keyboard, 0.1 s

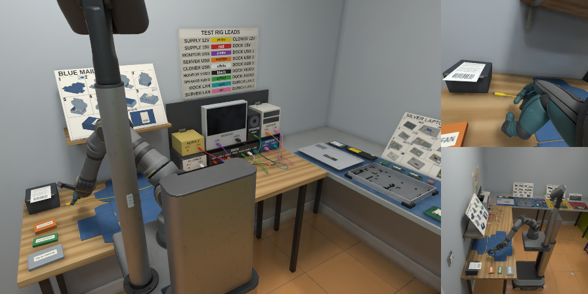R -616 679 1005, -57 82 -2, -4 -1 100, 11, tips 14 23 90, 15 57 92, 5 37 62. Base. Camera 753, 0 40 92, 100 1 0

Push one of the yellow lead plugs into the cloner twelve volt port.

> a6 f6 w11 q4
